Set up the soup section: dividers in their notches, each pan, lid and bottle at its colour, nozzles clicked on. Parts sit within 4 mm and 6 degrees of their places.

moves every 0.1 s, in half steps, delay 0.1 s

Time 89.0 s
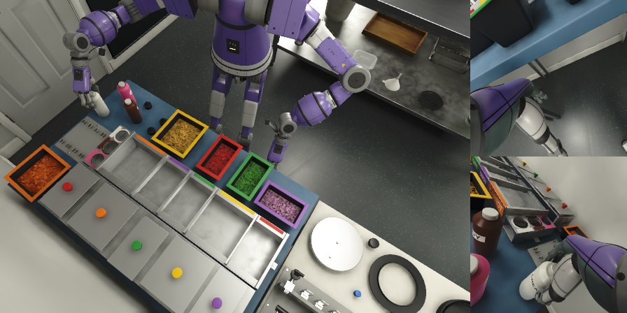C563 R356734434500600500493500400056t515511625i523582626m506582625r490540566e395692519 L546785393508597523532475591096t515512623i521394624m504394625r487393622e606686425

Rt500503500i500497500m500497500r500500501
Rt500504500i500495500m500495500r500500501
Rt500498500i500495500m500496500r500500501
Ri500495500m500495500
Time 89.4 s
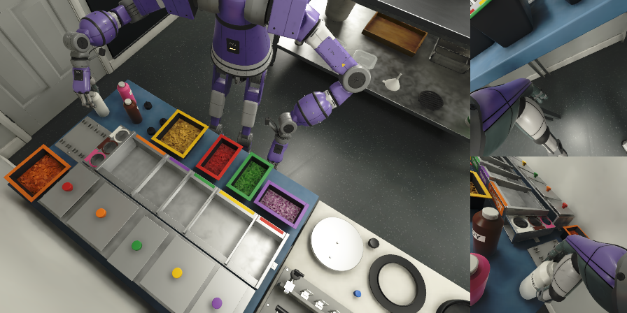C563 R356734434500600500493500400047t515515625i523577625m506577625r490540566e395692519 L546785393508597523532475591096t515512623i521394624m504394625r487393622e606686425

Ri500495500m500501500
Ri500495500m500501500
Rt500503500i500499500m500499500
Rt501513499i500496499m500494499r500500498
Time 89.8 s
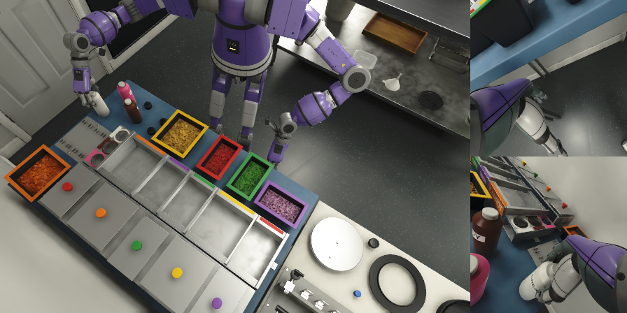C563 R356734433500600500493500400047t515512625i524573626m506576625r490540566e395692519 L546785393508597523532475591096t515512623i521394624m504394625r487393622e606686425

Rt501522497i499492498m500490498r500500497
Rt502524495i499489497m500489497r500500497
Ri499488497r500500497
Rt502523495i499487497m500488497r500500497
